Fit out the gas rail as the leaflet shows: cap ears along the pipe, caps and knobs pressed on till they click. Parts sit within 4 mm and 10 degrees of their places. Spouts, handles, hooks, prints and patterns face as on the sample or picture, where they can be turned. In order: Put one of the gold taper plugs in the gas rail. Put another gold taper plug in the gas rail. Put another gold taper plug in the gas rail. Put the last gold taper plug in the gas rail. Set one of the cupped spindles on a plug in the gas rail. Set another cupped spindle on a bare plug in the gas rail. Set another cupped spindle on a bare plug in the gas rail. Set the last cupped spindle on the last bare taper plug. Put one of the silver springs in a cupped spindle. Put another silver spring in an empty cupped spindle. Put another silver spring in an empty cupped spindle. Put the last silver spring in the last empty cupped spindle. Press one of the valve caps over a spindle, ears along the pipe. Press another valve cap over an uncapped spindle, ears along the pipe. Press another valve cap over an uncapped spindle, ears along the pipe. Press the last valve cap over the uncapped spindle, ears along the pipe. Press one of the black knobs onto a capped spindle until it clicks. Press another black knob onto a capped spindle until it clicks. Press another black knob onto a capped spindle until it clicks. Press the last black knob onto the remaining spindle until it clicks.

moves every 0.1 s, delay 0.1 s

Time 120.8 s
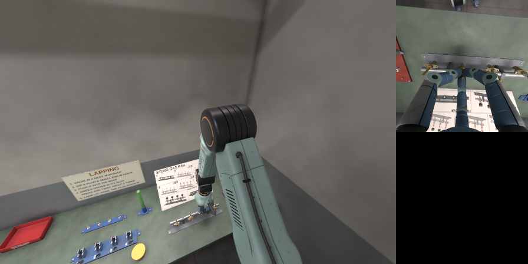C529 R510675353500600500400500507004t500491647i509505646m491505647e519534319

R500506500
R500504500
hold
hold
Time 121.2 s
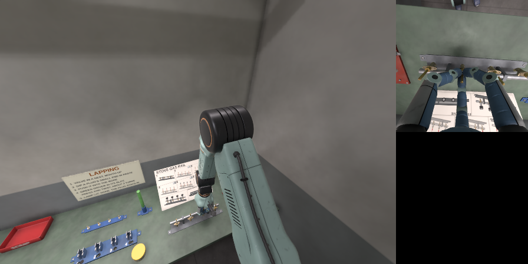C529 R510677353500600500400500507004t500491647i509505646m491505647e519535320

Rt499506497i495496497m508495495
Rt500502499i498499499m503498499
Rt500499500i501501500m499501500
Rt500497500i503502500m497502500
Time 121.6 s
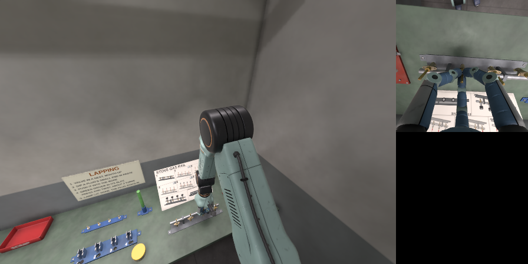C529 R510677353500600500400500507005t500490647i509506646m490505647e519535320

Rt500495500i504502500m496502500
Rt500491499i507504500m494503499
Rt500494500i504502501m496502500
Ri502501500
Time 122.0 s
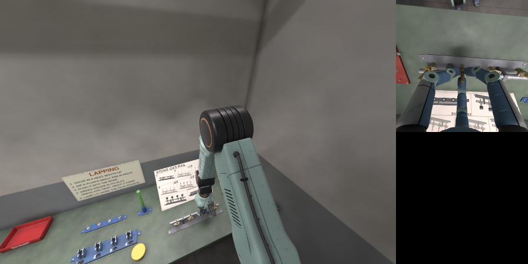C529 R510677353500600500400500507017t500483646i514508646m486508647e519535320

R500499500
R500491500
R500483500
R500480500i501500500
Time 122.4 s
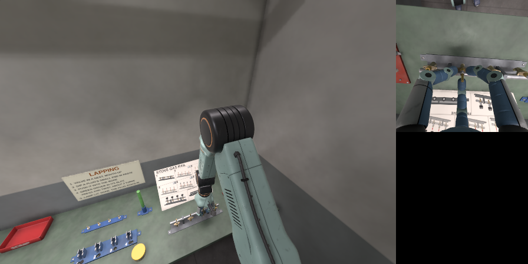C529 R510674353500600500400500507020t500482647i515509646m484509647e520532317

R502481501
R511488507500498500500
R522494514500495500500
R533497522500493500500
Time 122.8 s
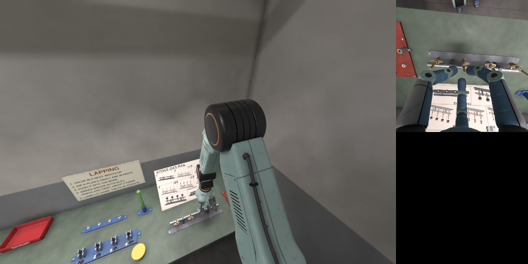C529 R515668356500600500400500504020t500482647i516509646m484509647e524529315

R540498526500493500500
R543500528500492500500
R543500528500492499500
R543501528501492499500
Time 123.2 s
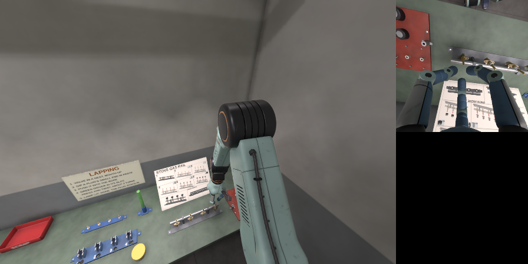C529 R533667369500600500400500492020t500482647i516509646m484509647e532532321

R542502527501492499500
R543503527500492499500
R543504528500492500500
R543506528500492500500
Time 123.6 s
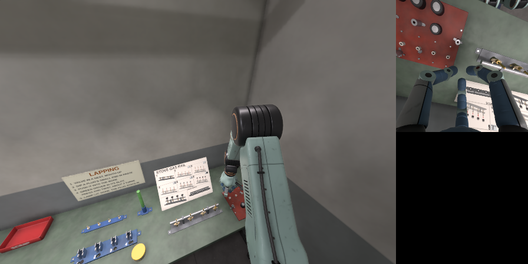C529 R549668379500600500402500481020t500482647i516509646m484509647e542538328

R542509527501492499500
R539515525501492499500
R535521523501493499500
R525526517500494500500
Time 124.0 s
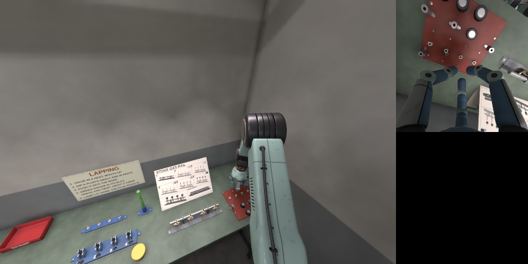C529 R567674391500600500405500469020t500482647i516509646m484509647e552548336

R515527510500495500500
R507521505501496499500
R502513501
R500506500
